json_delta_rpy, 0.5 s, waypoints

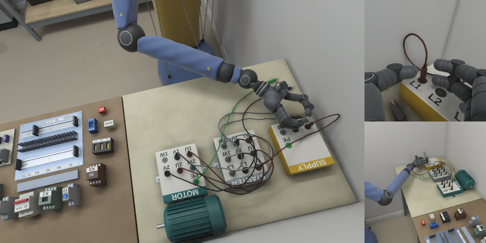R 1021 180 91, 85 52 -7, 52 -85 11, 25, tips 0 -25 159, 15 23 160, -15 23 160. Camera 1202 -289 846, -40 4 -92, 31 95 -9

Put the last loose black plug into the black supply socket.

{"arm": {"position": {"x": -41.5, "y": -19.3, "z": 104.9}, "rotation": {"roll": -14.7, "pitch": 3.5, "yaw": 4.8}, "grip": 0.16, "thumb": {"thumb_x": 0.0, "thumb_y": -0.4, "thumb_z": 0.7}, "index": {"index_x": 0.0, "index_y": -0.9, "index_z": 0.1}, "middle": {"middle_x": 0.0, "middle_y": -0.4, "middle_z": -0.2}}}
